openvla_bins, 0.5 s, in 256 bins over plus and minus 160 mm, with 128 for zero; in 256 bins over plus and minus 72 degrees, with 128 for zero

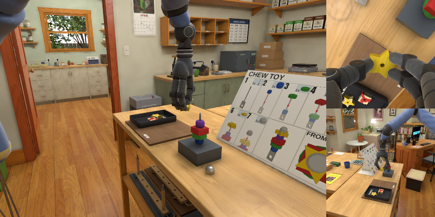R 83 -19 809, 3 96 29, -55 26 -80, 25, tips 0 -24 176, 15 24 178, -15 24 177. Base. Camera 354, -2 -96 -28

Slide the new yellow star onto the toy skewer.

136 115 47 129 141 132 17 128 128 128 128 128 128 128 128 128 128 128 128
